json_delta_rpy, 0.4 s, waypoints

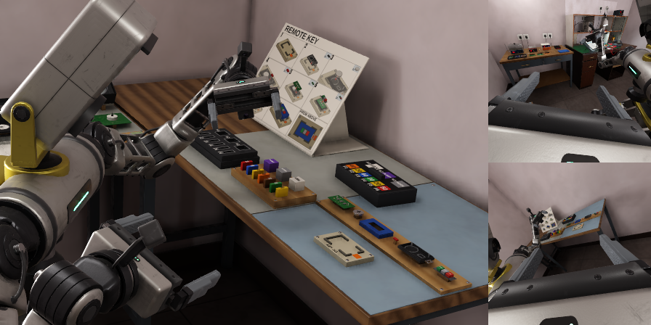R 327 -263 289, 38 91 -15, 83 -41 -36, 110. L 345 277 295, 21 -97 -14, -96 -17 -23, 110. Base. Camera 503 -1175 792, -10 92 -37, 99 13 7

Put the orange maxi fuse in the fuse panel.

{"right": {"position": {"x": 0.3, "y": 0.0, "z": -0.1}}, "left": {"position": {"x": 1.5, "y": 32.7, "z": -13.8}, "rotation": {"roll": 0.2, "pitch": 3.2, "yaw": 11.0}, "grip": 0.64}, "base": {"forward": 0.6, "left": 0.0, "turn_left": 0.0}}
